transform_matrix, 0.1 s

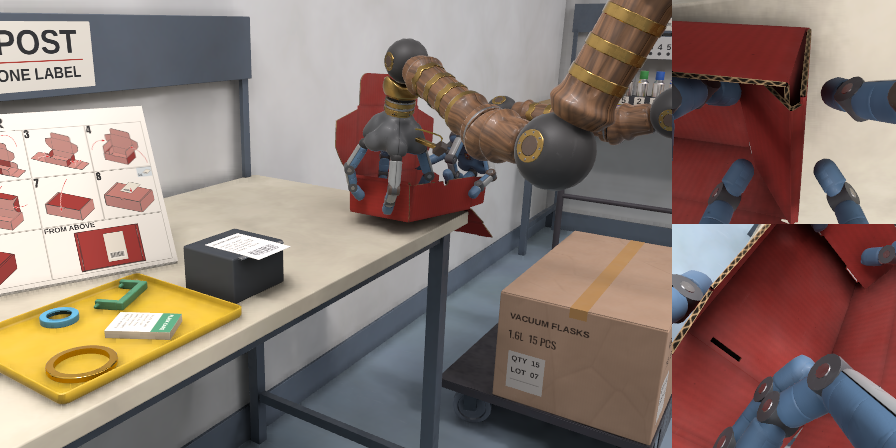R 642 -170 904, 11 84 -53, 99 -13 0, 155, tips 0 -82 180, -25 0 111, 2 92 180, 17 0 147. L 666 49 924, 21 -12 -97, -60 77 -23, 85, tips 0 52 179, 56 -2 180, 0 -52 179, -52 0 179. Base. Camera -37 1197 1264, 56 -78 -29, -81 -59 0
right matrix: 0.068 0.991 0.113 0.642 0.521 -0.132 0.843 -0.170 0.851 0.002 -0.526 0.904; gripper: 0.155; thumb: 0.000 -0.082 0.180; index: -0.025 0.000 0.111; middle: 0.002 0.092 0.180; ring: 0.017 0.000 0.147
left matrix: -0.772 -0.599 0.212 0.666 -0.629 0.767 -0.125 0.049 -0.088 -0.230 -0.969 0.924; gripper: 0.085; thumb: 0.000 0.052 0.179; index: 0.056 -0.002 0.180; middle: 0.000 -0.052 0.179; ring: -0.052 0.000 0.179
base: 0.000 0.000 0.000

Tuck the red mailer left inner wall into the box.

right matrix: 0.069 0.991 0.117 0.643 0.523 -0.136 0.842 -0.171 0.850 0.003 -0.527 0.903; gripper: 0.140; thumb: 0.000 -0.077 0.180; index: -0.026 0.000 0.113; middle: 0.000 0.085 0.181; ring: 0.021 0.000 0.142
left matrix: -0.742 -0.580 0.336 0.663 -0.633 0.771 -0.065 0.051 -0.222 -0.261 -0.939 0.939; index: 0.050 0.001 0.178; middle: -0.001 -0.053 0.179; ring: -0.052 0.000 0.178
